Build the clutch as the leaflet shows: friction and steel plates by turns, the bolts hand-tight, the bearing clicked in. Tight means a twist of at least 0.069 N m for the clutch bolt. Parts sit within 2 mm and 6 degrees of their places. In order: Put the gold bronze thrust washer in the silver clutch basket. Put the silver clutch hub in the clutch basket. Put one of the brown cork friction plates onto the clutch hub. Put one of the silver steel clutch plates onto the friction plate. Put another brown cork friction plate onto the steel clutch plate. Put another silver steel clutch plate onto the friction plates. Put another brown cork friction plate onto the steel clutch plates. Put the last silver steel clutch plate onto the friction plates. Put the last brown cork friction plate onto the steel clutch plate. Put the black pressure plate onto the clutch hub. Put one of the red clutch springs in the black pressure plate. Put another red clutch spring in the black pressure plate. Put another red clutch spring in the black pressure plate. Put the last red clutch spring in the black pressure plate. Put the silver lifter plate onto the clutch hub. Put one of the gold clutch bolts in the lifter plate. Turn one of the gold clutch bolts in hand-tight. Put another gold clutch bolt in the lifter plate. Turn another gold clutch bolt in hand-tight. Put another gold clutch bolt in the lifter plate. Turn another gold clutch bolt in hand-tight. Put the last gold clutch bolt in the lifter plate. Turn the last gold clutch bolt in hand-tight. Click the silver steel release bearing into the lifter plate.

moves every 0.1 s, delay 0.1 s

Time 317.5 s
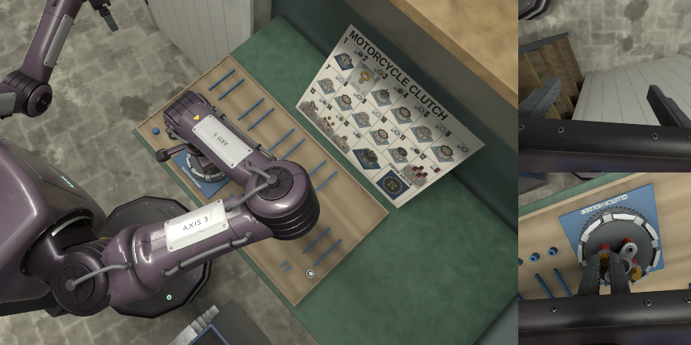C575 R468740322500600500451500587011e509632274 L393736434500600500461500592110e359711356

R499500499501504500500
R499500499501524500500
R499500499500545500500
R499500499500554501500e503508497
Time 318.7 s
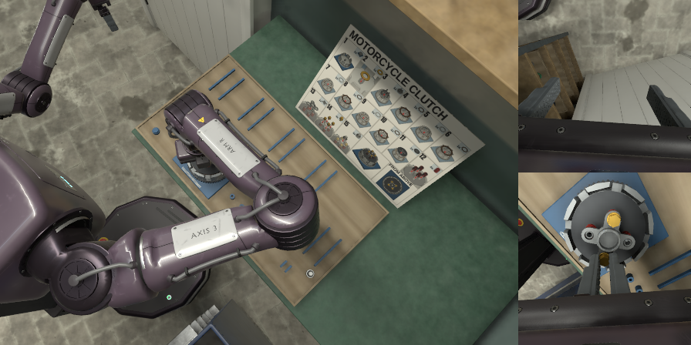C575 R467740322500600500599500510011e511641271 L393736434500600500461500592110e359711356

R500500500500557500500
R500500500500557500500e499502502
R500500500500557500500e498494504
R500500500500556500500
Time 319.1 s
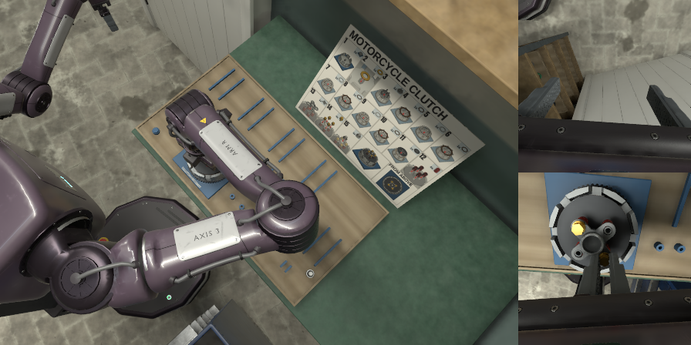C575 R467740322500600500564500423011e511643271 L393736434500600500461500592110e359711356

R500500500500556500500
R500500499501557500500e499499501
R500500499501557499500e499493503
R500500499500557500500
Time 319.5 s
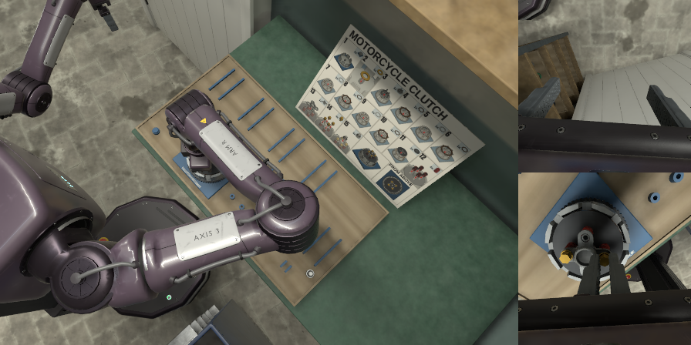C575 R467740322500600500483500402011e512643270 L393736434500600500461500592110e359711356

R500500499500557500500e500505500
R500500499500556500500e500496501
R500500499500556500500
R500500499500557500500e501504499
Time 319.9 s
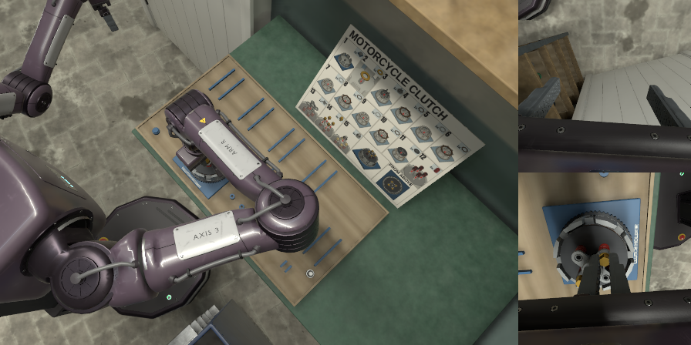C575 R468740323500600500420500440011e512643270 L393736434500600500461500592110e359712356

R500500498500557500500e500497501
R500500498500556500500e500496501
R499500498500553500515
R499499498500533500508
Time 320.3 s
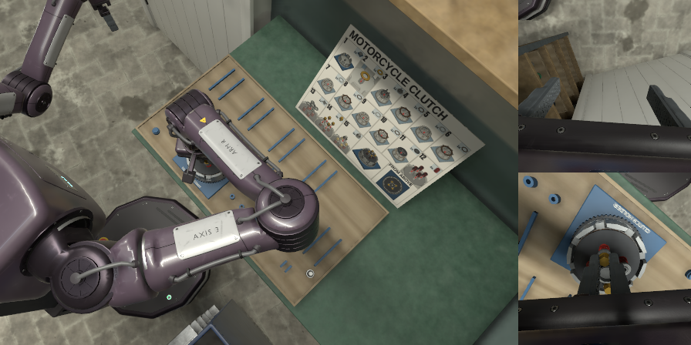C575 R468740323500600500402500522011e511643271 L393736434500600500461500592110e359711356

R499499499500511500500
hold
hold
R500500499
hold
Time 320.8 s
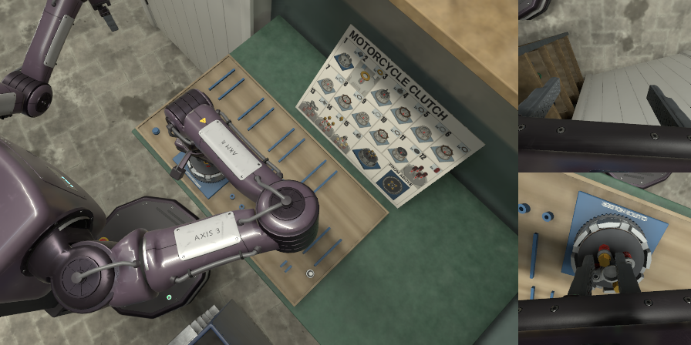C575 R468740322500600500409500540026e512645270 L393736434500600500461500592110e359712356

hold
hold
hold
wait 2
R499499499500476500500e499494503
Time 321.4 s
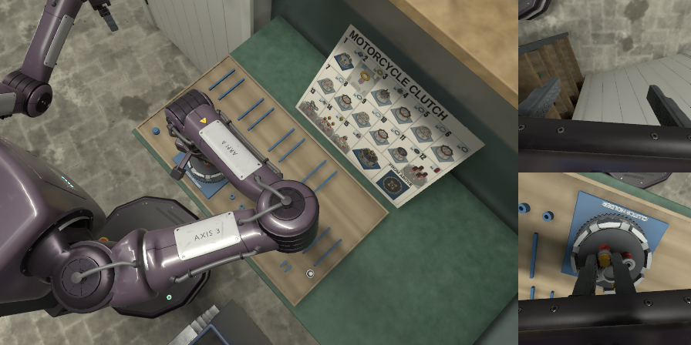C575 R468740322500600500408500540019e512645270 L393736434500600500461500592110e359712356

R499499499500451500500
R499499499500443500500
R500500498500443500500e499492502
R500499499500444500500
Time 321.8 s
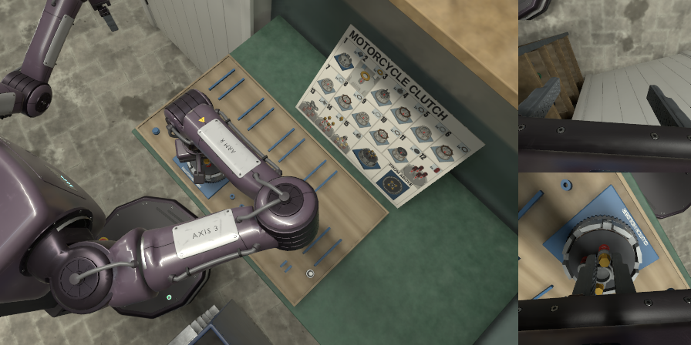C575 R468740322500600500407500462019e511641271 L393736434500600500461500592110e359711356

R499499499500444500500e498490504
R500500499500443500500
R500499499500443500500
R500499499500443500500e497490504
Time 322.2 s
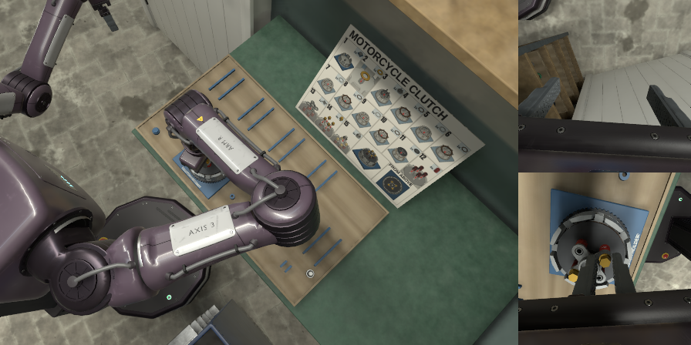C575 R468740322500600500459500409019e510638272 L393736434500600500461500592110e359711356

R499499499500443500500
R499499499501443500500e495489506
R499499499501443500500
R500500499500443500500
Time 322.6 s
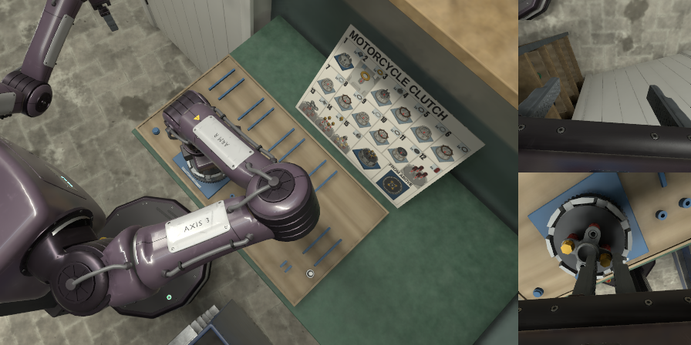C575 R467740323500600500553500415019e509632274 L393736434500600500461500592110e359711356

R500500499500443500500e498497503
R500499499500443500500e500501501
R500499499500443500500
R500500499501443500500e499500501
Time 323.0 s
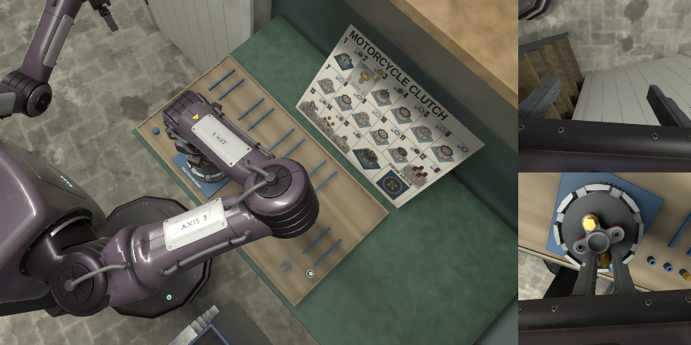C575 R467740322500600500597500475019e508631275 L393736434500600500461500592110e359711356

R500499499501443500500
R500499499500443500500e500498500
R500499499500443500500e501504500
R499500498500443500500
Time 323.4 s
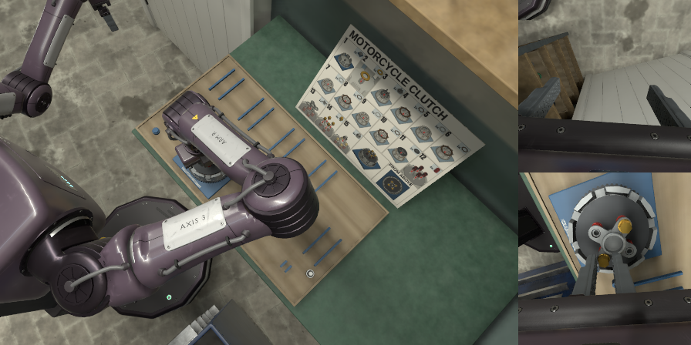C575 R468740323500600500574500567019e508631275 L393736434500600500461500592110e359711356

R500500499500443500500e498498503
R500499499500443499500e500502501
R499499499500447500481
R499499498500468500500
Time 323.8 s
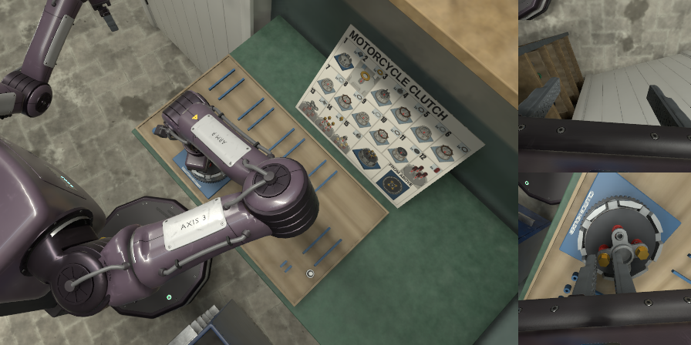C575 R467740322500600500499500600019e508630275 L393736434500600500461500592110e359711356

R500499499500489500500
hold
R500500499
hold
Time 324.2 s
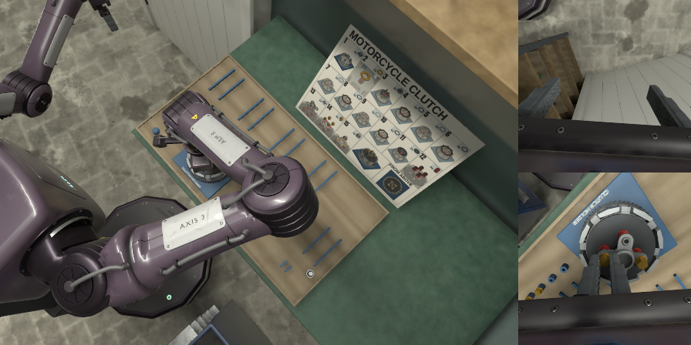C575 R468740322500600500489500599011e508630275 L393736434500600500461500592110e359711356

R500500499500504500500
R500500499500524500500
R500500499500546500500
R500500499500555500500
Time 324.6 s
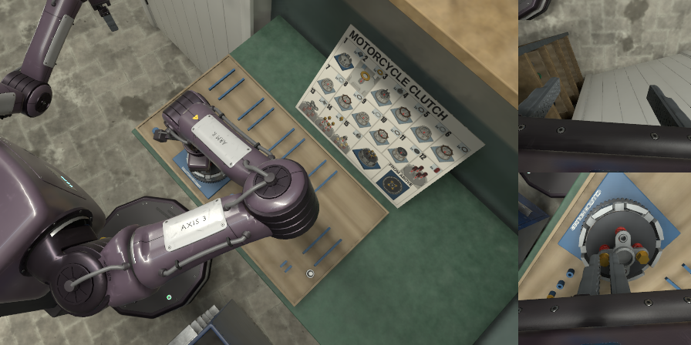C575 R468740322500600500525500597011e509632274 L393736434500600500461500592110e359711356

R500500499500557500500
R499500499501557500500e502508498
R499500499501557500500
R500500500500557500500
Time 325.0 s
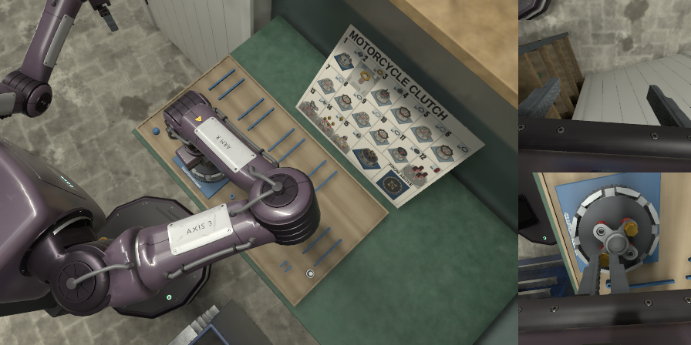C575 R468740322500600500585500553011e510636273 L393736434500600500461500592110e359711356

R500500500500557500500
R500500499500557500500
R500500499501557500500e501508498
R500500499501557500500
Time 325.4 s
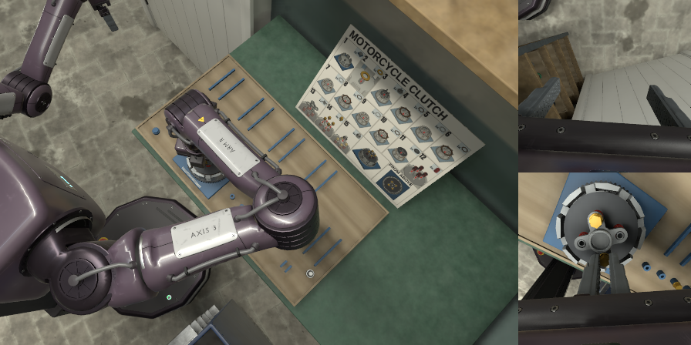C575 R468740322500600500595500469011e511640271 L393736434500600500461500592110e359711356

R500500500500557500500
R500500500500557500500e499507502
R500500499500557500500
R499500499500557500500e500498501
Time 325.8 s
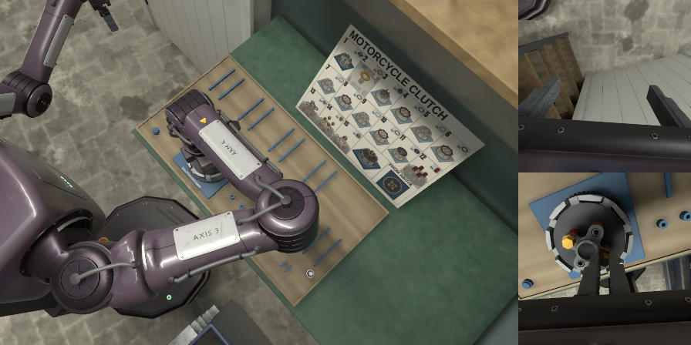C575 R468740322500600500527500404011e512644270 L393736434500600500461500592110e359712356

R500500499500557500500
R500500499500557500500e500503500
R500500499500557500500e499499502
R500500499500557500500e498496504
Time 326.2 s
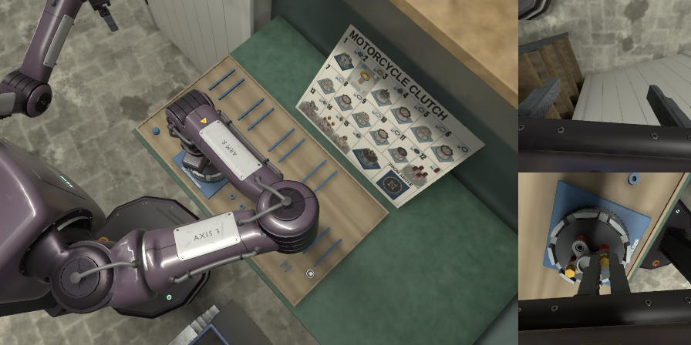C575 R468740322500600500453500412011e512644270 L393736434500600500461500592110e359711356

R500500499500557500500
R500500499500557500500e500504500
R500500499500557500500e500497501
R500500499500557500500
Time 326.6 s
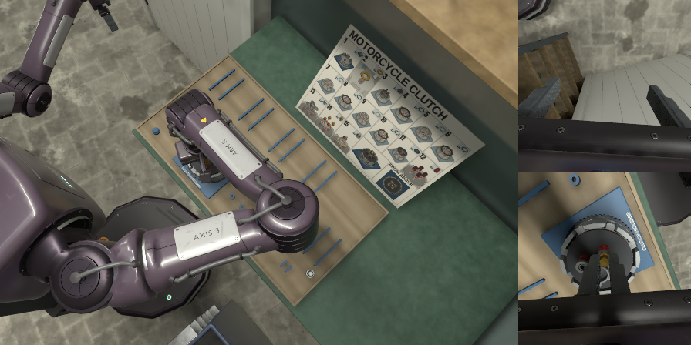C575 R468740322500600500402500480011e512644270 L393736434500600500461500592110e359711356

R499500499500553500514e500504500
R499500499501533500508
hold
R500500499500501500500
